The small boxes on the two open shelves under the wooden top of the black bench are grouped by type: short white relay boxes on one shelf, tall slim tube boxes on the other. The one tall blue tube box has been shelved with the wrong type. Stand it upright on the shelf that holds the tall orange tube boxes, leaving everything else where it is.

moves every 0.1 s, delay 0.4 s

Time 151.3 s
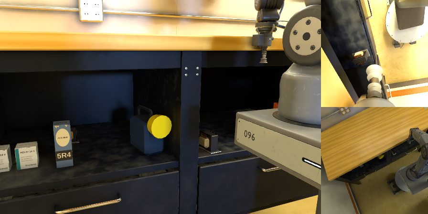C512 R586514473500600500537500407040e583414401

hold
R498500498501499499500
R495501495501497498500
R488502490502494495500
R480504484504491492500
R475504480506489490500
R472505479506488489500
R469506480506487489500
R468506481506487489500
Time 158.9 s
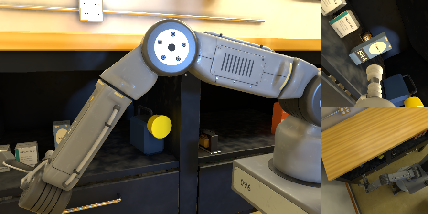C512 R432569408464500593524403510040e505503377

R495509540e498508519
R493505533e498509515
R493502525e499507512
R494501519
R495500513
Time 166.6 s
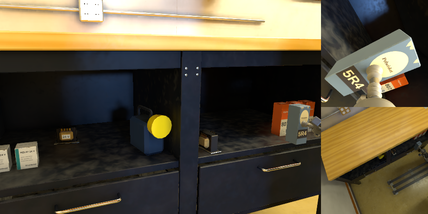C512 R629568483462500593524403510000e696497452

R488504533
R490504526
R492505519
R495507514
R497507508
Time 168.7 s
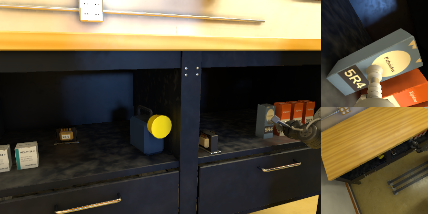C512 R615577518462500593524403510040e691511468

R512496468
R516495459
R518494452
R518494455e505487481
R515495461
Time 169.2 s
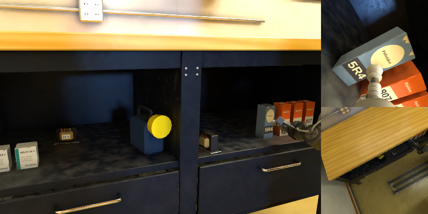C512 R617576511462500593524403510040e691509466

R510497474
R505499489
R501500498
hold
hold
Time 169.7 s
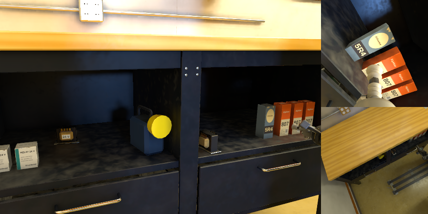C512 R627573488462500592524403510040e694502455

hold
hold
hold
hold
hold
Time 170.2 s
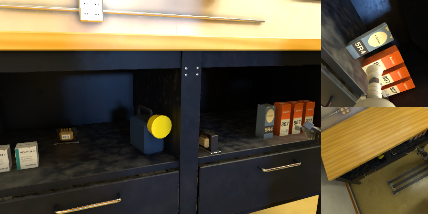C512 R627573487462500593524403510040e694501454

hold
hold
hold
hold
hold
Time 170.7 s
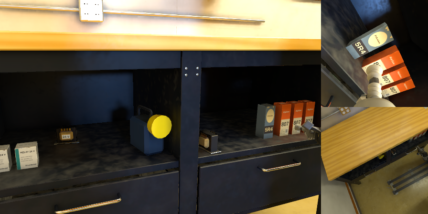C512 R627573487462500593524403510040e694501454

done
